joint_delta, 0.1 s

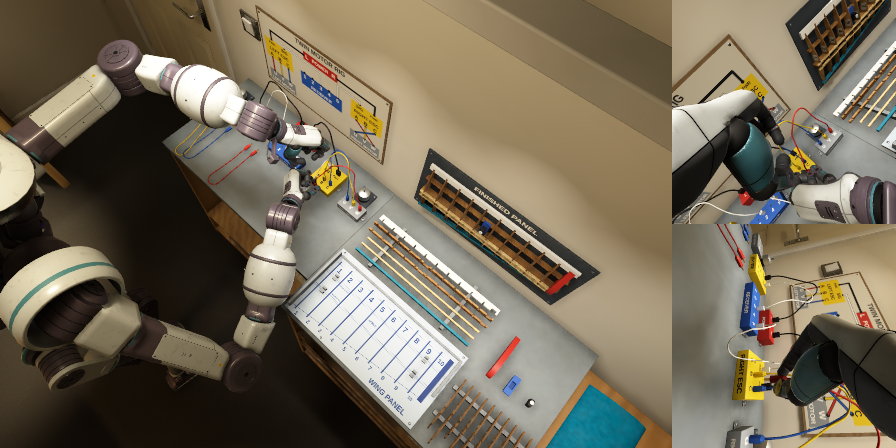R joints 42 35 -17 113 40 -47 -49, 785 -214 100, 74 -14 -66, 38 90 24, 0, tips 22 42 153, 25 69 155, 9 56 78. L joints 117 10 -86 89 61 -75 61, 760 -227 283, 1 1 -100, -93 36 0, 7, tips 24 -39 133, 26 -78 135, 9 -54 93. Torso joints 470. Base. Camera 286 -821 1421, 30 31 -90, 70 -71 -1

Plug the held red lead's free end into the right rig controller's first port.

R508411489506318423582500t502512497i501490496m500500500 L488562513546538546396501t500500500i500500500 B500500500
